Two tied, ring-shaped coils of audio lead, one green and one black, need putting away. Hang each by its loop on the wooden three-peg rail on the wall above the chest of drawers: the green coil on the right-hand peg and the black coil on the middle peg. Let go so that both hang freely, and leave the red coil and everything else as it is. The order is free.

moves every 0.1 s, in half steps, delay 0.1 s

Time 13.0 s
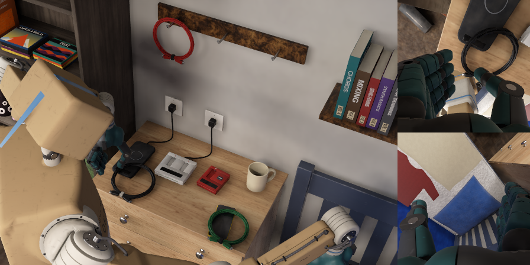C542 R598817453500600500469500595157t500404681i543593684m514593684r486593684l457593684e525771418 L430855602503600491600497497042t500536680i543468683m514468683r486468683l457468683e359746590

L497518483507500500500i500501500m500501500r500501500l500501500
L497540473510498503500t500490497i500504499m500504499r500504499l500504499
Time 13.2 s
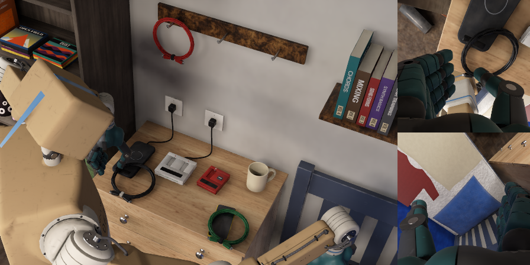C542 R598817453500600500469500595157t500404681i543593684m514593684r486593684l457593684e525771418 L430857601503600494600497497040t500535680i543469683m514469683r486469683l457469683e358750588

L498558472516498504500t500499500i500499500m500499500r500499500l500499500
L499566477519498504500t500491498i500504500m500504500r500504500l500504500
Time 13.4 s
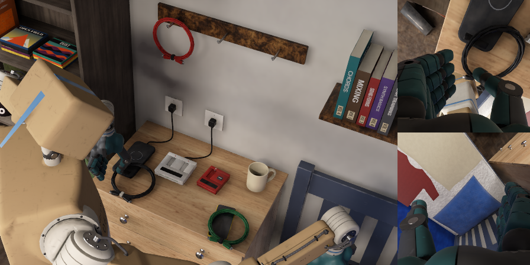C542 R598817453500600500469500595157t500404681i543593684m514593684r486593684l457593684e525771418 L430864599501600499600499497035t500531679i543470683m514470683r486470683l457470683e356763582

L500562483516496502500t500501501i500501501m500501501r500501501l500501501
L501548491509496501500t500496500i500501500m500501500r500501500l500501500
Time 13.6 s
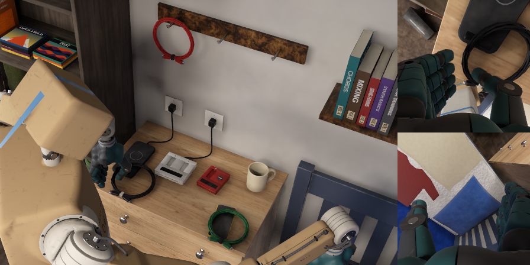C542 R598817453500600500469500595157t500404681i543593684m514593684r486593684l457593684e525771418 L430871597500600505600500499032t500529679i543471683m514471683r486471683l457471683e356775574

L500532497504496501500t500503501
L498518499
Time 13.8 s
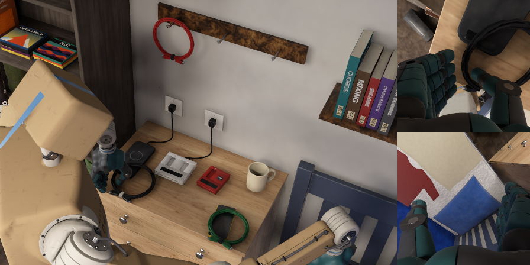C542 R598817453500600500469500595157t500404681i543593684m514593684r486593684l457593684e525771418 L430875597500600507600500500032t500529679i543471683m514471683r486471683l457471683e357780570

L497508498
Li500500501m500500501r500500501l500500501
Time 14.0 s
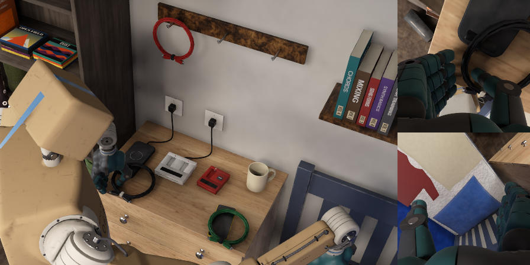C542 R598817452500600500469500595157t500404681i543593684m514593684r486593684l457593684e525771419 L430875597499600507600501500032t500530680i543472683m514472683r486472683l457472683e357780570

L497508498500500497500
Lt500503501r500499501
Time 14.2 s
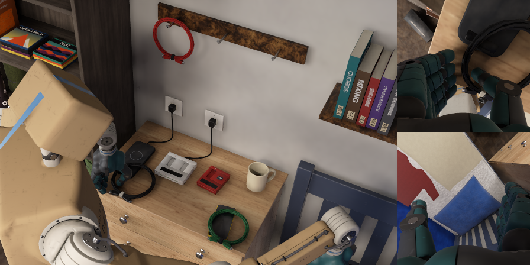C542 R598817453500600500469500595157t500404681i543593684m514593684r486593684l457593684e525771419 L430875597499600506600501500033t500530680i543472683m514472683r486472683l457472683e357780570

Lr500499501
Lt500503501
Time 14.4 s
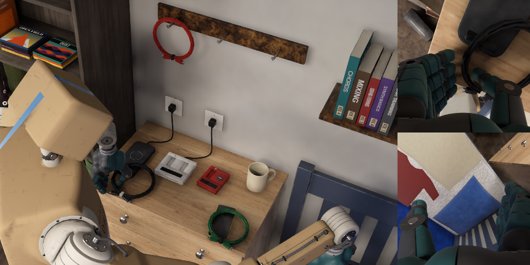C542 R598817453500600500469500595157t500404681i543593684m514593684r486593684l457593684e525771419 L430875597499600506600501500033t500531680i543472683m514472683r486472683l457472683e357780570

L500504497r500498501
L500500497
Lt500503501r500498501
hold
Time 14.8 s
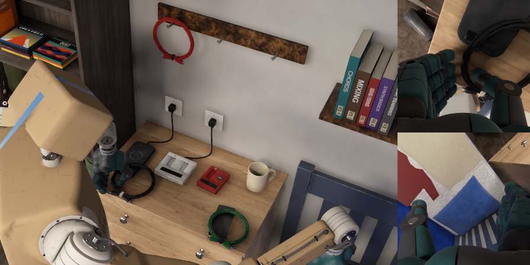C542 R598817453500600500469500595157t500404681i543593684m514593684r486593684l457593684e525771419 L430875597499600506600501500035t500532680i543472683m514472683r486472683l457472683e357779570

hold
Lt500498500i500503500m500503500r500502500l500503500
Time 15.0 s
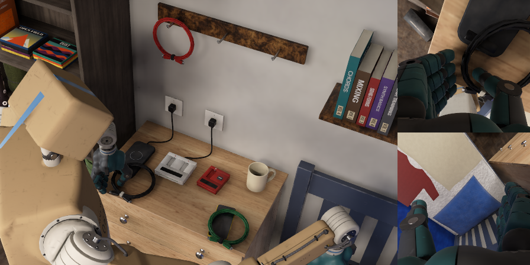C542 R598817453500600500469500595157t500404681i543593684m514593684r486593684l457593684e525771419 L430875597500600506600500500035t500533681i543472684m514472684r486472684l457472684e357779570

Lt500495500i500505500m500505500r500505500l500505500
hold
Lt500494500i500505500m500505500r500505500l500505500
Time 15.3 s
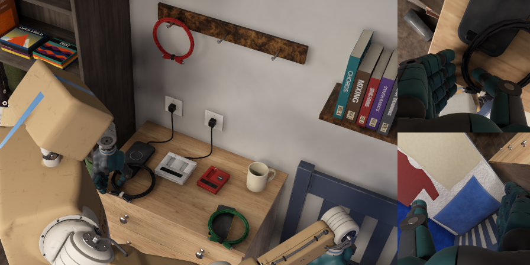C542 R598817453500600500469500595157t500404681i543593684m514593684r486593684l457593684e525771419 L430875597499600506600501500031t500531681i543474684m514474684r486474684l457474684e357779570

Lt500494500i500505500m500505500r500505500l500506500
Lt500500499i500506500m500506500r500506500
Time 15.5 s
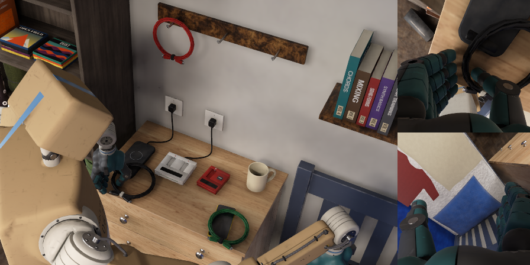C542 R598817453500600500469500595157t500404681i543593684m514593684r486593684l457593684e525771419 L430875597499600506600501500028t500529681i543475684m514475684r486475684l457475684e357779570

Lt500501500i500506500m500506500r500506500l500506500
L503502500i500506499m500506499r500506499l500506499
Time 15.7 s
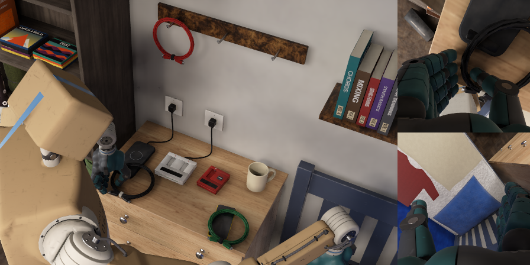C542 R598817453500600500469500595157t500404681i543593684m514593684r486593684l457593684e525771419 L429875597499600506600501500025t500528681i543477684m514477684r486477684l457477684e357779570

Lt500501500i500507499m500507499r500507499l500507499
Li500507499m500507499r500507499l500507499
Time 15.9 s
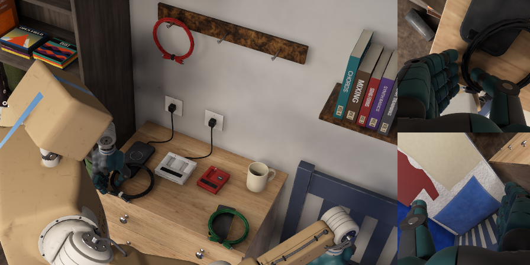C542 R598817453500600500469500595157t500404681i543593684m514593684r486593684l457593684e525771419 L429875597499600506600501500024t500529681i543479684m514479684r486479684l457479684e357779570

hold
Li500507499m500507499r500507499l500507499
L507502500i500507499m500507499r500507499l500507499
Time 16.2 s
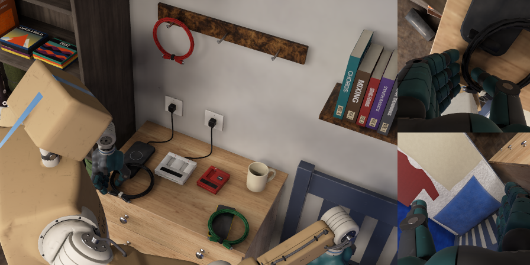C542 R598817453500600500469500595157t500404681i543593684m514593684r486593684l457593684e525771419 L429875596498600506600502500021t500530681i543483684m514483684r486483684l457483684e357779570

Li500507499m500507499r500507499l500507499
Li500507499m500507499r500507499l500507499
Li500507499m500507499r500507499l500508499
Li500508499m500508499r500508499
Li500508499m500508499r500508499l500508499
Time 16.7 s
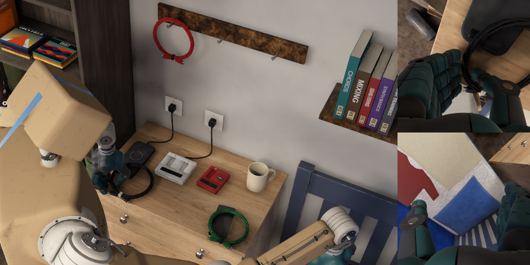C542 R598817453500600500469500595157t500404681i543593684m514593684r486593684l457593684e525771419 L428875596498600505600502499018t500530681i543485685m514485685r486485685l457485685e357779570

Lt500495499i500505498m500505498r500505498l500505498
Lt500485495i500508496m500508496r500508496l500508496
Lt500476491i500512494m500512494r500512494l500512494
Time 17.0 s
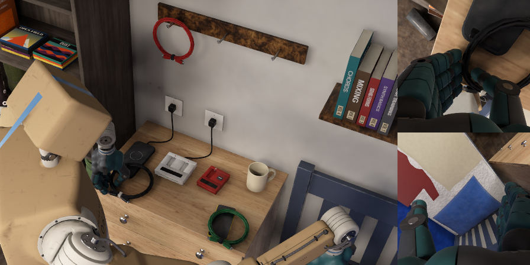C542 R598817453500600500469500595157t500404681i543593684m514593684r486593684l457593684e525771419 L428875596498600505600502499017t500528680i543486685m514486685r486486685l457486685e357779570

Lt500476490i500513494m500513494r500513494l500513494
Li500513495m500513495r500513495l500513495
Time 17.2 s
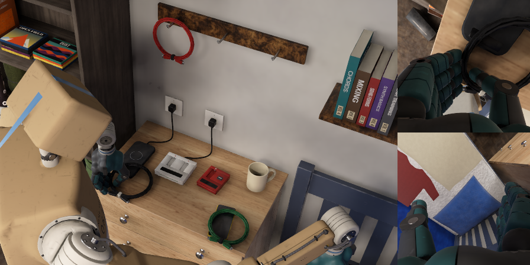C542 R598817453500600500469500595157t500404681i543593684m514593684r486593684l457593684e525771419 L428875596498600505600502499011t500524679i543487684m514487684r486487684l457487684e357779570

hold
hold
L503484500502500497500
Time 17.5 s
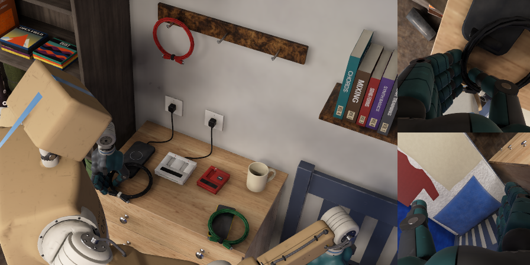C542 R598817453500600500469500595157t500404681i543593684m514593684r486593684l457593684e525771419 L428875596498600505600503499011t500524679i543487684m514487684r486487684l457487684e357779570

L495464496501502498500
L494442491497508500500
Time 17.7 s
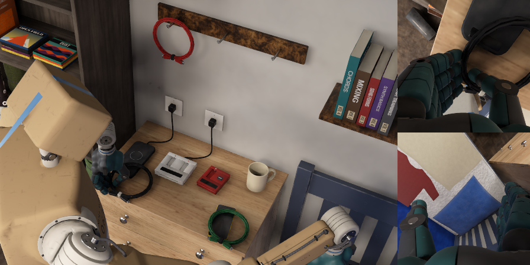C542 R598817453500600500469500595157t500404681i543593684m514593684r486593684l457593684e525771419 L429873596498600505600502499011t500524679i543488684m514488684r486488684l457488684e356776573

L502426487496514499500t500482493i500510496m500509496r500510496l500509496
L522430486504522498500
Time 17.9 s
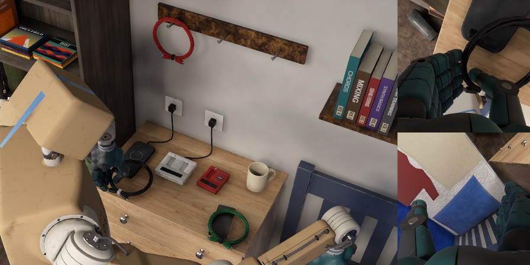C542 R599817453500600500469500595157t500404681i543593684m514593684r486593684l457593684e525771419 L429867596498600504600503495011t500524679i543488684m514488684r486488684l457488684e355768578

L541444490517526497500t500480492i500511496m500510496l500510496
L561448504526522494500t500477490i500512495m500511495r500512495l500511495
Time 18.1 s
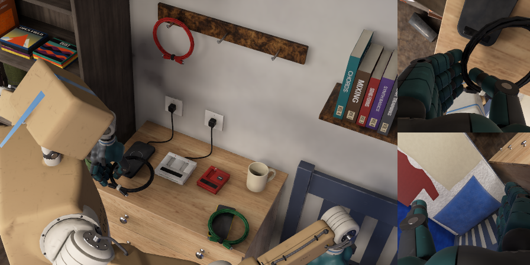C542 R598817453500600500469500595157t500404681i543593684m514593684r486593684l457593684e525771418 L432860595499600507599502486011t500525679i543488684m514488684r486488684l457488684e356766580

L574446516529516491500
L577442523531512491500
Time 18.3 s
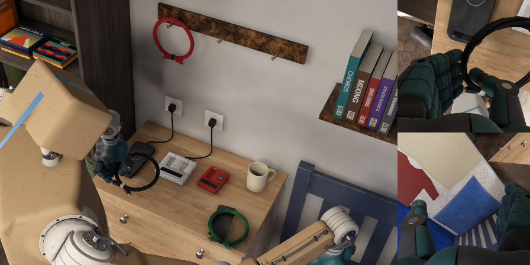C542 R598817452500600500469500595157t500404681i543593684m514593684r486593684l457593684e525771418 L439855596502598518598502478011t500525679i543488684m514488684r486488684l457488684e359770579

L573436525534508487500t500477491m500511496l500511496
L567430523533506485500
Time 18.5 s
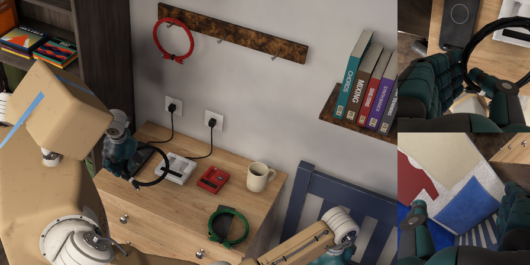C542 R598817453500600500469500595157t500404681i543593684m514593684r486593684l457593684e525771418 L446850599505596526597502475011t500525679i543488684m514488684r486488684l457488684e361773579

L562426523533504485500
L559422525533500485500
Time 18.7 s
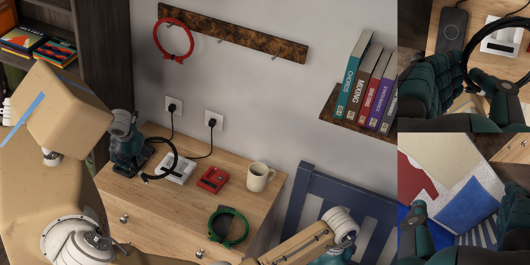C542 R598817453500600500469500595157t500404681i543593684m514593684r486593684l457593684e525771418 L455841603512591540596500473011t500525679i543488684m514488684r486488684l457488684e366779578

L557420524532498483500
L554418524530498482500
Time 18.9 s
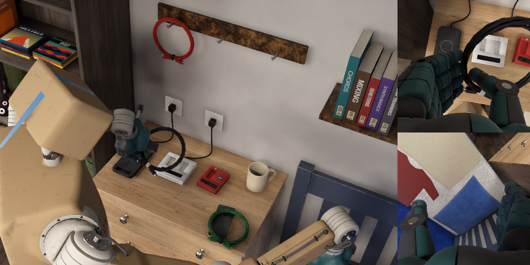C542 R598817453500600500469500595157t500404681i543593684m514593684r486593684l457593684e525771418 L462833606517584551596497473011t500525679i543488684m514488684r486488684l457488684e370783577

L551414525530500482500
L548412522530498482500
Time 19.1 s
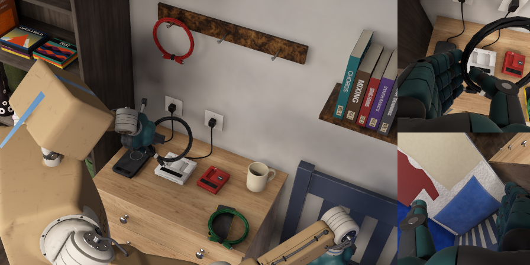C542 R598817453500600500469500595157t500404681i543593684m514593684r486593684l457593684e525771418 L469824609522577560596494473011t500525679i543488684m514488684r486488684l457488684e374785578

L546412521528498481500
L544412522528498481500
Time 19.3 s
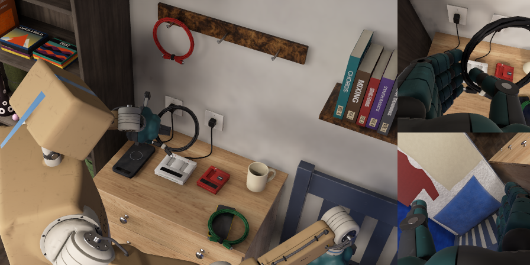C542 R598817453500600500469500595157t500404681i543593684m514593684r486593684l457593684e525772418 L474814612526569568596491472011t500525679i543488684m514488684r486488684l457488684e378788577

L542410520528498481500
L540408519528498481500
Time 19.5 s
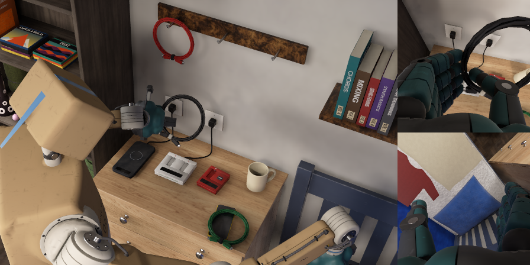C542 R598817453500600500469500595157t500404681i543593684m514593684r486593684l457593684e525772418 L479805615530560574595488472011t500525679i543488684m514488684r486488684l457488684e383790577

L540408519528496481500
L539406518528496481500
